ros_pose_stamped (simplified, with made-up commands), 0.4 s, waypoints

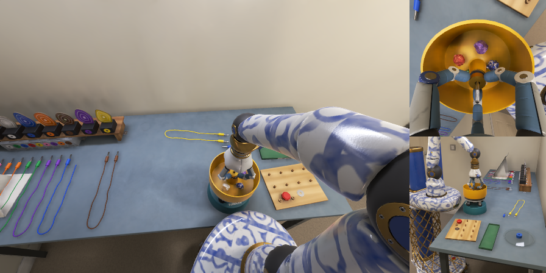R 305 165 182, -1 0 -100, -94 -35 1, 28, tips 0 -24 133, 18 11 133, -18 10 133. Base. Head 19 52. Camera 11 175 753, 58 20 -79, 32 -95 0
pose: {position: {x: 0.3047, y: 0.1650, z: 0.1820}, orientation: {x: 0.823, y: -0.568, z: -0.002, w: 0.002}}
gripper: {position: 0.0281}
thumb: {thumb_x: 0.0000, thumb_y: -0.0237, thumb_z: 0.1326}
index: {index_x: 0.0184, index_y: 0.0105, index_z: 0.1329}
middle: {middle_x: -0.0184, middle_y: 0.0104, middle_z: 0.1328}
base: {forward: 0.0000, left: 0.0000, turn_left: 0.000}
head: {pan: 0.328, tilt: 0.909}

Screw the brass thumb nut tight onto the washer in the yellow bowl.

pose: {position: {x: 0.3049, y: 0.1651, z: 0.1818}, orientation: {x: 0.823, y: -0.568, z: -0.002, w: 0.002}}
gripper: {position: 0.0100}
thumb: {thumb_x: 0.0000, thumb_y: -0.0165, thumb_z: 0.1292}
index: {index_x: 0.0104, index_y: 0.0058, index_z: 0.1277}
middle: {middle_x: -0.0094, middle_y: 0.0053, middle_z: 0.1273}
base: {forward: 0.0000, left: -0.0001, turn_left: 0.000}
